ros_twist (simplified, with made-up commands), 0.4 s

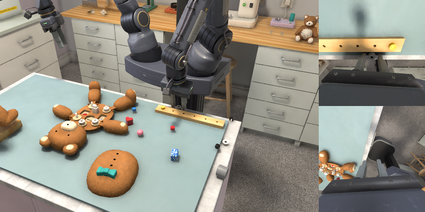R 381 -357 185, -12 23 -97, -87 -50 0, 28. L 331 184 28, -22 -1 -98, 3 -100 0, 35. Base. Camera 1127 583 625, -71 -43 -56, -52 85 0

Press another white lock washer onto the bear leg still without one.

right_twist: {linear: {x: 0.000, y: 0.000, z: 0.000}, angular: {x: 0.00, y: 0.00, z: 0.00}}
right_gripper: {position: 0.028}
left_twist: {linear: {x: -0.001, y: 0.001, z: -0.001}, angular: {x: 0.00, y: 0.00, z: 0.00}}
left_gripper: {position: 0.000}
cmd_vel: {linear: {x: 0.000, y: 0.000}, angular: {z: 0.000}}
